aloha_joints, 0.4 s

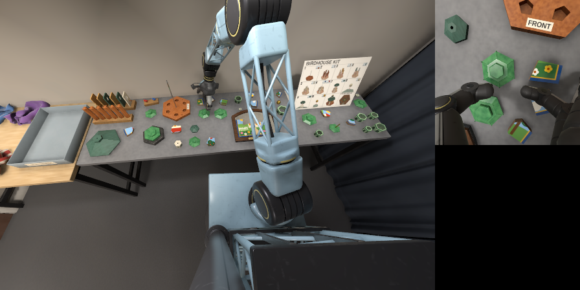R joints -16 43 2 96 13 48 -5, 690 257 60, -15 15 -98, 97 24 -11, 45, tips 0 -35 158, 30 125 157, 0 33 160, -30 124 157. Torso joints 473. Base. Head -2 63. Camera 3 201 804, 45 -1 -89, -3 -100 0
[-0.280, 0.748, 0.041, 1.678, 0.226, 0.829, -0.080, 0.29, 0.000, -0.035, 0.158, 0.030, 0.125, 0.157, 0.000, 0.033, 0.160, -0.030, 0.124, 0.157, 0.473, 0.000, 0.000, 0.000, -0.030, 1.099]

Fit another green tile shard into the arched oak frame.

[-0.417, 0.713, -0.103, 1.779, 0.495, 0.568, 0.431, 0.29, 0.000, -0.036, 0.158, 0.030, 0.124, 0.157, 0.000, 0.033, 0.160, -0.030, 0.125, 0.157, 0.473, 0.000, 0.000, 0.000, -0.028, 1.099]
